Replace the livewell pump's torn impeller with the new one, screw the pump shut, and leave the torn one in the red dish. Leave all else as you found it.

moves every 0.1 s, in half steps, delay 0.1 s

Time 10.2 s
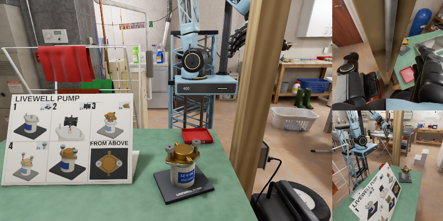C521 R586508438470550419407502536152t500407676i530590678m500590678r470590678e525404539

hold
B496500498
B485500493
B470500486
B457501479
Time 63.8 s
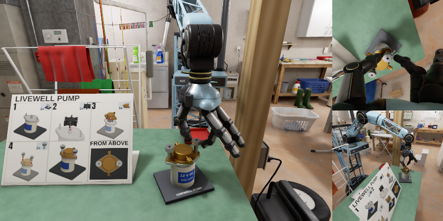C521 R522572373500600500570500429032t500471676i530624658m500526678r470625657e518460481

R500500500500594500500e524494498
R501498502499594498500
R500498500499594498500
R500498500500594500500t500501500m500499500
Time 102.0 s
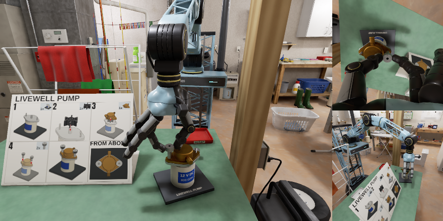C521 R501572366500600500410500457021t500476675i530618662m500521677r470619661e525469474

R500498500500406500500t500507498i500492506r500492506
R500498500500406500500i500492505r500492506
R500500500500406500500i500492505r500492505
R500500500500406500500i500492505r500492505
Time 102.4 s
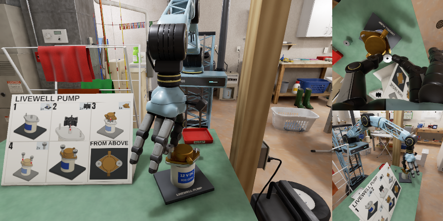C521 R501572366500600500457500410021t500476675i530608669m500520677r470610668e520470475

R501500502500406500500i500492505r500492505
R500500500500406500500i500492504r500492505
R500500500500406500500i500491504r500491504
R498500501500406500500
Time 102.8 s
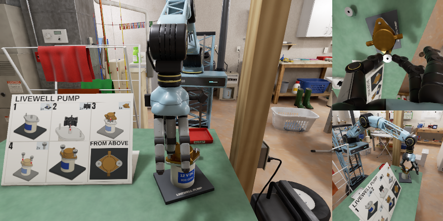C521 R501572366500600501523501403021t500476675i530598674m500520677r470600674e516470476

R498500501500404500500i500496502r500495502
R498500501500404500500
R498500501500406500500
R498500501500406500500
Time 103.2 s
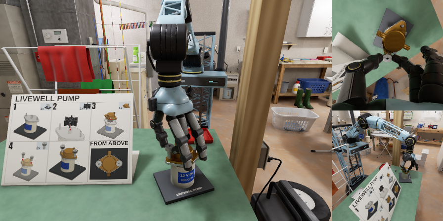C521 R501572366500600500579500439021t500476675i530595676m500521677r470595676e511471477

R498500501500406500500
R498500501500406500500e471508505
R498500501500406500500
R498500501500406500500
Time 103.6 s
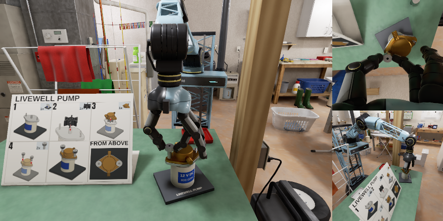C521 R501572366500600500600500493021t500477675i530594676m500521678r470595676e507472477

R498500501498408501500
R500500500498408501500
R498500501500410500500
R499500498500410500500t500506498m500489496
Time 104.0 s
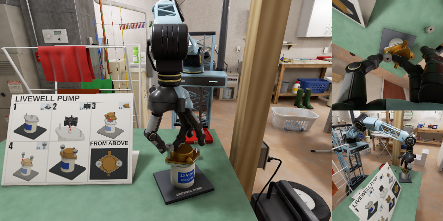C521 R501572366500600500583500556021t500477675i530594676m500521678r470595676e502474478

R500500500500428500500t500503499m500494498
R498500501500458500500t500499500m500499500
R500500500500484500500m500501500
hold
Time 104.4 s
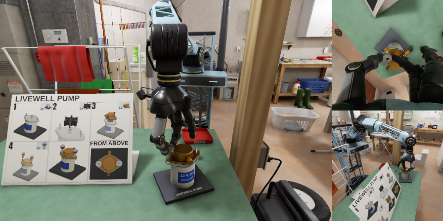C521 R501572366500600500551500586023t500475675i530594676m500522678r470595676e499476479

Rt500499500m500501500
R500500500t500498500m500501500
Rt500497500m500503500
R500500500500522500500
R500500500500556500500i500507497r500507497
